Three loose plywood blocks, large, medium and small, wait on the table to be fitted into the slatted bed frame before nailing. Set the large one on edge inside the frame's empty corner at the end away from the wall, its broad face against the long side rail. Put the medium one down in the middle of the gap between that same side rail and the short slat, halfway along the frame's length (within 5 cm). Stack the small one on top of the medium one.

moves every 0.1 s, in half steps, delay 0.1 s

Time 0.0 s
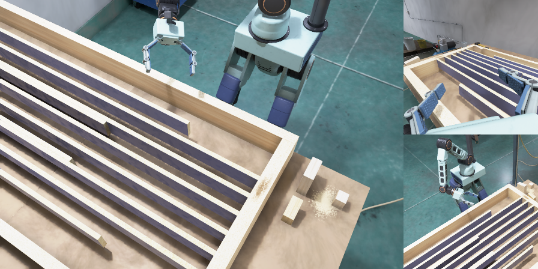C556 R471727457507534406407468481138e500623521

hold
R504500491502498500500
R509502477504498501500
R518506455506494501500
R525508434510492502500
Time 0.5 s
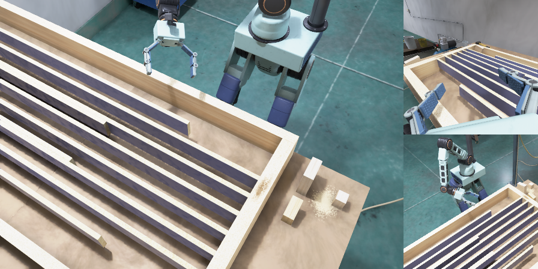C556 R472728454508535407407468480138e501623520

R534512417514490503500
R542512409516488503500
R549512408516488503500
R555514406518486504500
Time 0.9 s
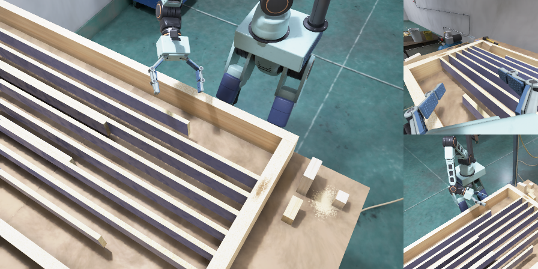C556 R479730438515543411410469470138e504620511

R560514411517486506500
R564514414519486506500
R569516417520486504500
R574516424520486504500
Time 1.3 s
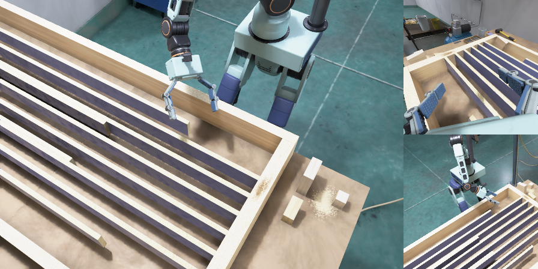C556 R491733418522555420415471456138e510617499

R580518431519486506500
R585516437517484506500
R590518444518484504500
R595520449520484504496
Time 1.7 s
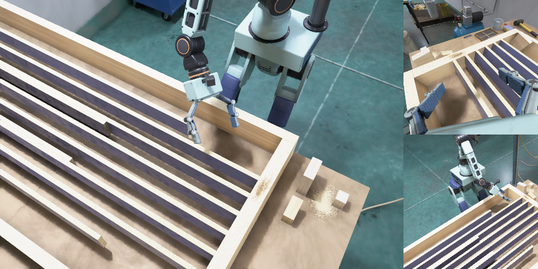C556 R511738401530568433422476441138e516617489

R600518456519484506500
R601518467519486506494
R606518474520486504500
R605518478518484504500
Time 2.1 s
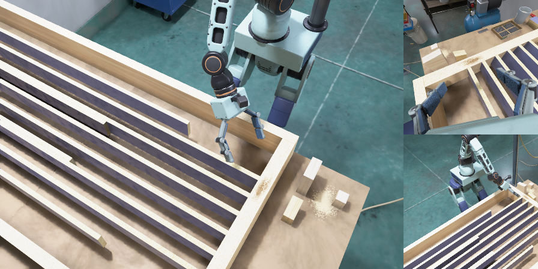C556 R533742392534578448431483430132e523617479

R605520486518484504500
R606518492518486504497
R609518499516488503500
R605518504516488503500
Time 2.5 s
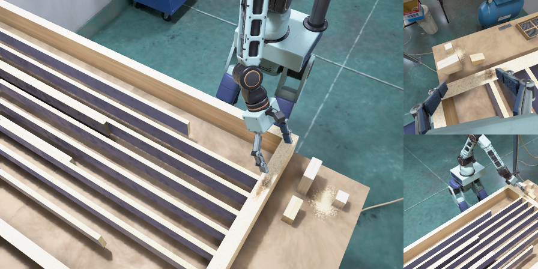C556 R553746389537584461439491422129e534617469

R598518509514488503500
R584514508512490503500
R562510507510492502500
R542506505506494501500
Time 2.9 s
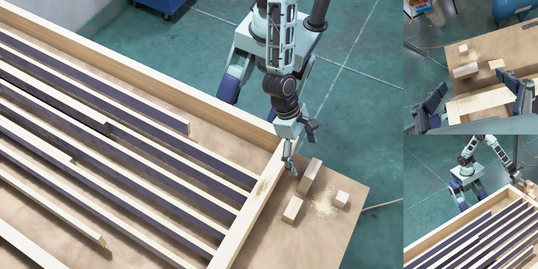C556 R576750390538589474446499416129e546619463

R522504503
R510502502
R504500501
hold
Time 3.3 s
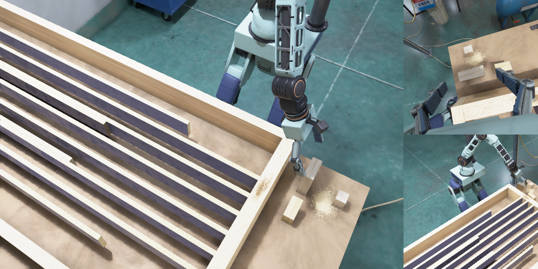C556 R580750390538590477448500415129e549619462

hold
R502502500502500500495
R505514497
R511528494500498500490
R517546489
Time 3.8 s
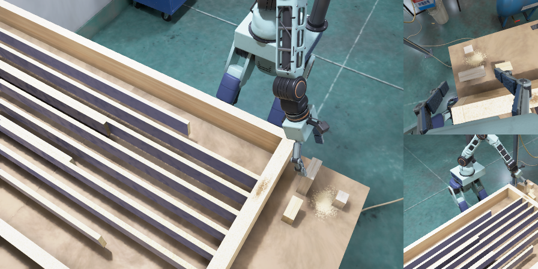C556 R581751390537590477448500415124e550620460

R521558488500500500495
R521554488
R518542492
R513534495
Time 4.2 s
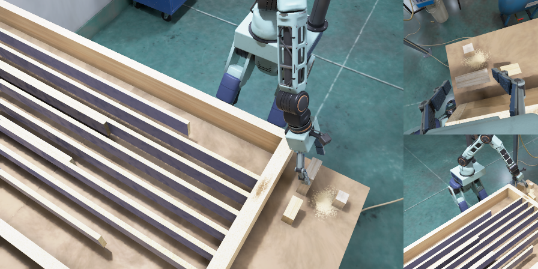C556 R585762388538590478448501414114e549627452

R510526494
R505512495
hold
hold
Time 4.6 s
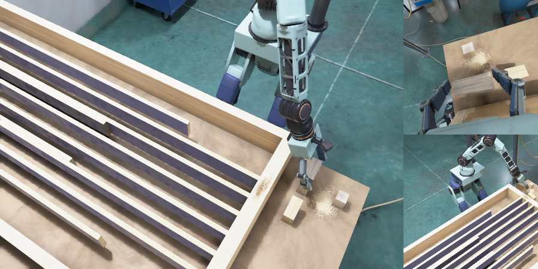C556 R587768386538590478448501414114e548631448

R500500502500498500464
hold
hold
hold
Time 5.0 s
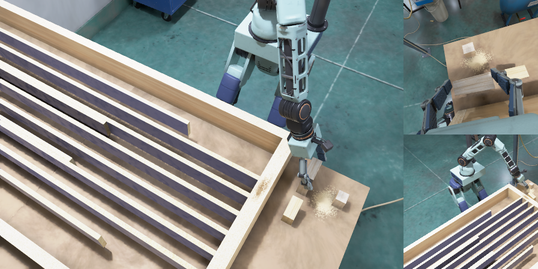C556 R587768387538590478449500414104e548631448

hold
hold
hold
hold
R500486500498506500500
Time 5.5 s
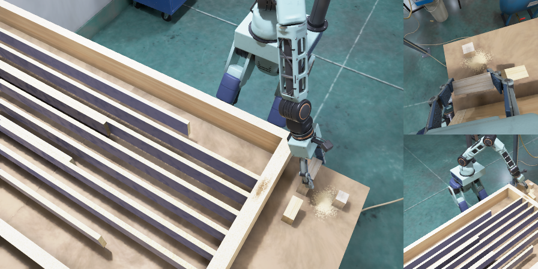C556 R587768387538590478449500414091e548631448

R500470500497512497500
R498446498495518497500
R500426498495524497500
R500408498495528495500
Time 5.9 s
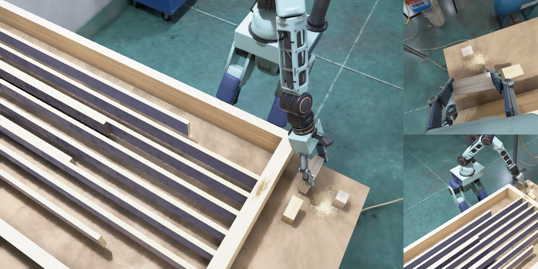C556 R587762386537589473442499418091e547627452

R500400500493532494500
R494404501491534494500
R487410503491534494500
R471426510493534492500
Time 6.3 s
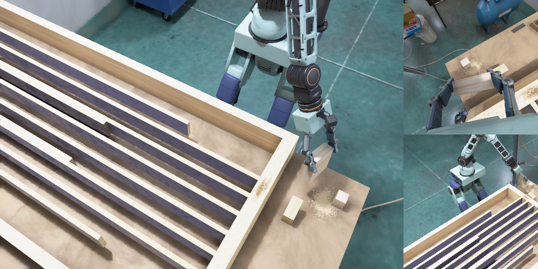C556 R587741386532585459424497435091e552614470

R455446517493534492500
R435464525493534494500
R424480531493532496500
R425492533493528494500
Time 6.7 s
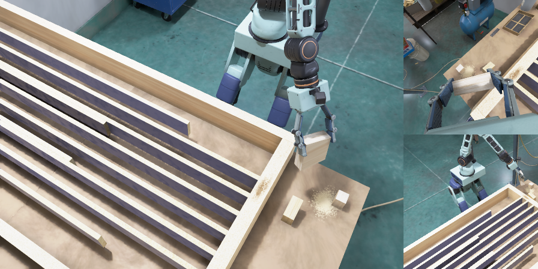C556 R579729389526582448411499454091e553607486

R429498536495528495500
R439500534498528498500
R455502529504530499500
R462504525508534500500
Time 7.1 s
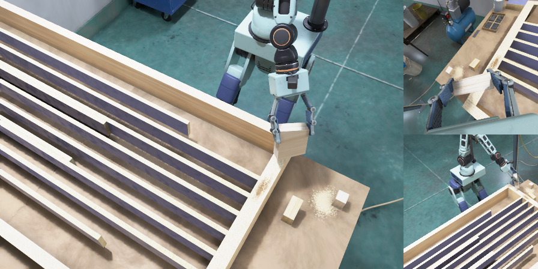C556 R562727398515578440403500477091e553605495

R466504525511536498500
R468502526509534498500
R468502524509532498500e497498516
R472504525511530498500
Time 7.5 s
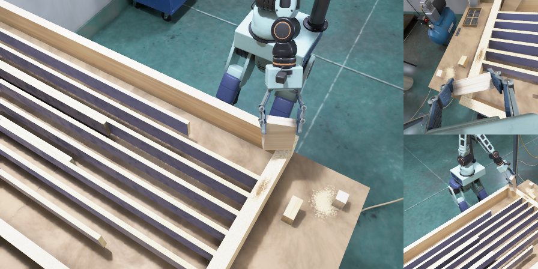C556 R554728403500582442400502503091e555604500

R467506530513534499500
R470506534513534499500
R473506529511532498500
R472508525510534500500
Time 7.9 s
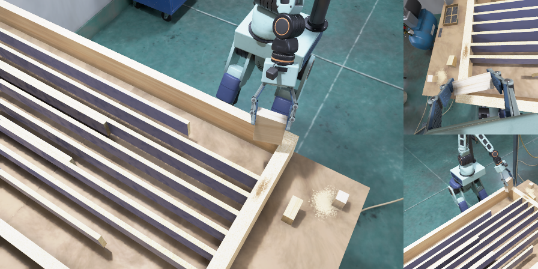C556 R548729410488586451404502527091e556603503

R475514523510534500500
R479522520508532500500
R484548517504520499500
R489574512e472516429
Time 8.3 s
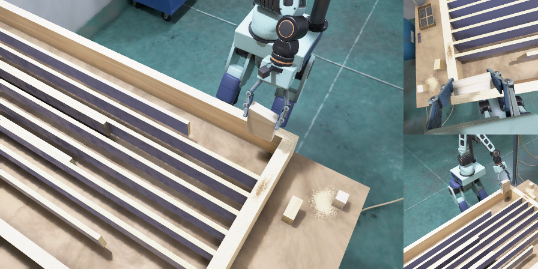C556 R543732414479589460412500548091e554604500

R496582509e481522418
R503576507502500500500
R503554503
R502536502
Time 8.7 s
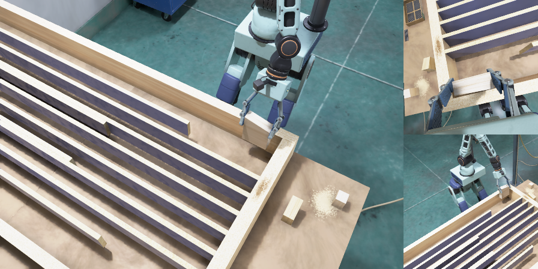C556 R541746416477590462415500552091e548608483

R503520503
hold
hold
R500500500
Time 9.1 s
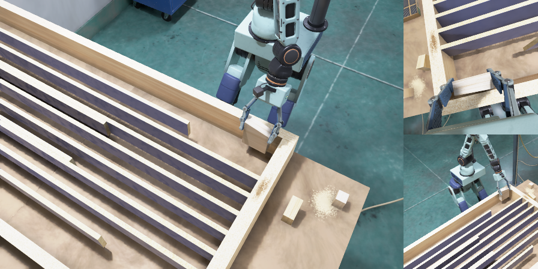C556 R541754417477590463415500552091e546611477

hold
hold
R504514501500498498500
R508530502502498498500
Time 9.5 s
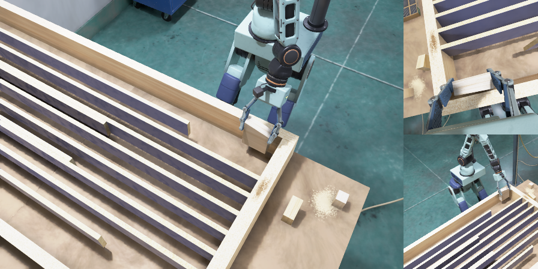C556 R541754416477590463415500552091e546611477

R509542504
R509542506502498500500
R509540508
R507536508
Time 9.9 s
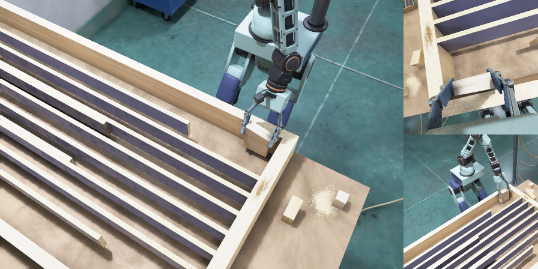C556 R543762417478590464414499551091e542616468

R505526507
R503514505
R502506502
hold
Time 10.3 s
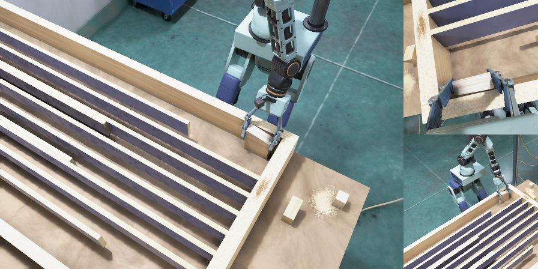C556 R544768418478591464414500551091e538621462

hold
R500502500502500498510
R500502500502500498506
R500502500
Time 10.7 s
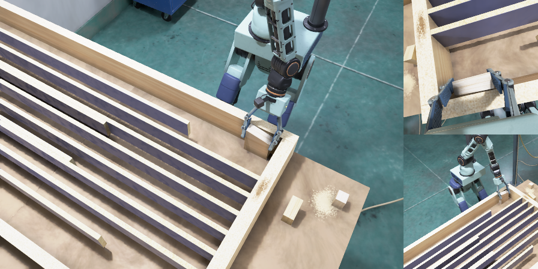C556 R544768418479591464414500551093e538621462

hold
hold
hold
R500486498
R498468498
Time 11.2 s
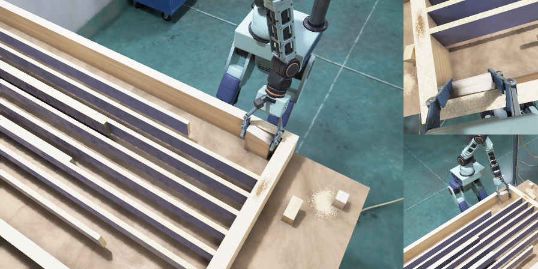C556 R544768418479591464414500551097e538621461

R498448500
R497430495
R505418487500500502500
R516416475498500502494
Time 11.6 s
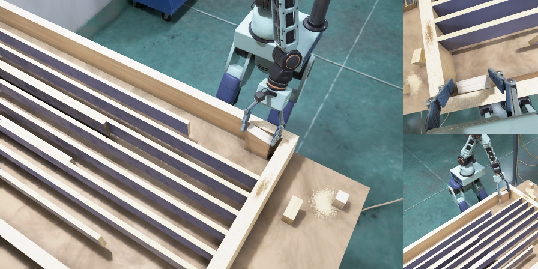C556 R544758418479591464414500551097e545613473

R536444455498500502500
R555474434495500503489
R567496425495500503500e502522445
R570500423493500503494e504528435
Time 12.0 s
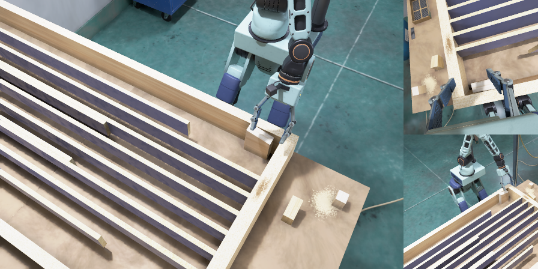C556 R551745408477590462414500551086e551609481

R568500423493502503500e510532435
R568500423493500505494
R568506423493500505500
R564516422491500504497
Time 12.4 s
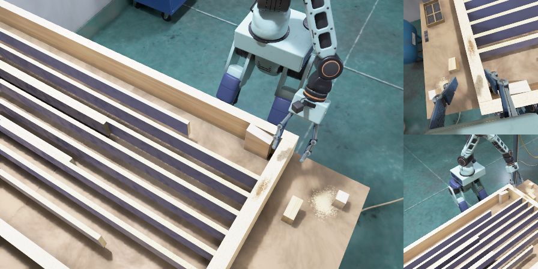C556 R566745392474587459414499552075e553616467

R546538428491500504500
R528558438491500504500
R510566455491500502500
R498560471493498503500
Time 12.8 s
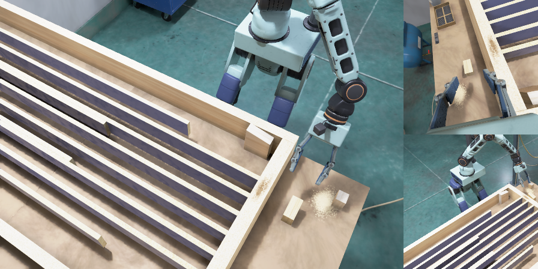C556 R576752376471584455415499553072e559627451

R493544484494498501500
R493526492
R494514499498500500500
R498506500
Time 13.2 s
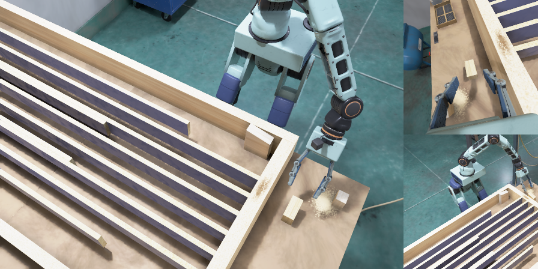C556 R575762371470582451415500552072e561634444

hold
hold
R495510493500500500496
R491524486500500500489
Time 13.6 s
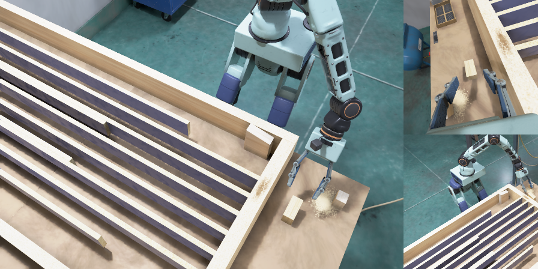C556 R575763371470582451415500552072e562635444

R484538478500498500500
R483546476498498500496
R485544476
R488534479
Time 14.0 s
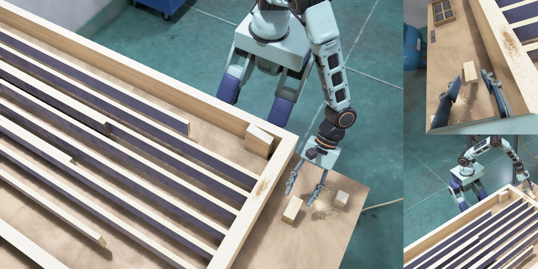C556 R572771367470582451414500552058e561641439

R489526483
R492520488
R497512495
hold
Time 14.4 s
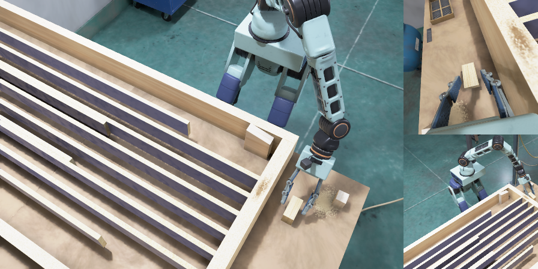C556 R570777363470582450414500552058e560646435

hold
R500498500500500500464
hold
hold
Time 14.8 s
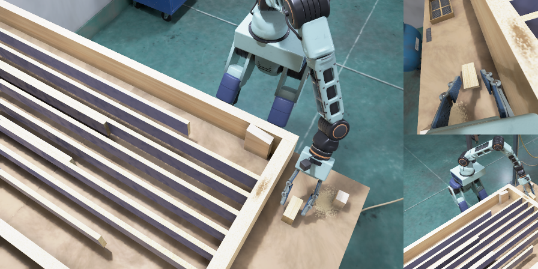C556 R570777363471582450414500552056e560647435

hold
hold
hold
hold
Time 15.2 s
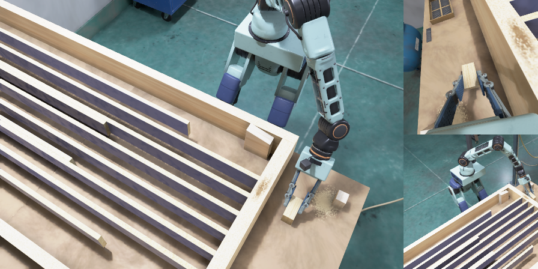C556 R570777363471582450414500552035e560647435

hold
R500484500500502500500
R500466500500506500500
R500440500500508500500
R500420500500512502500
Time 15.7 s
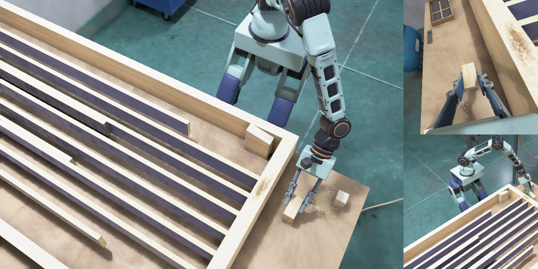C556 R570774363470582451415501553035e560644437

R500402500500516502500
R498396502500516502500
R482396508500518502500
R463406519500522502500
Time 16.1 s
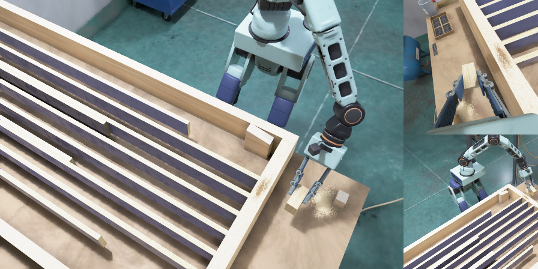C556 R570754363464581454421500561035e559634445

R438434532500522502500
R415458543500520502500
R405482549500518502500
R401492550500518502500
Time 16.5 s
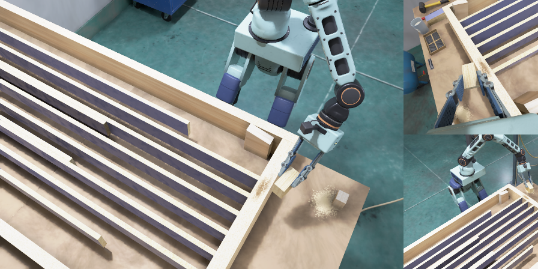C556 R560739369458581458430500571035e555624455

R401498550500518502500
R403498551500518502500
R401498552500518502500
R401496552500518502500
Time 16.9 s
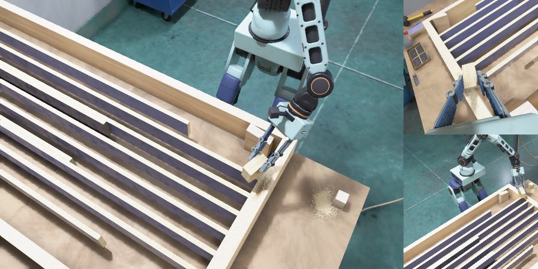C556 R539738380452580464440500580035e550618463

R403496553500518502500
R405498553500518502500
R405498553500516502500
R407498553500516502500
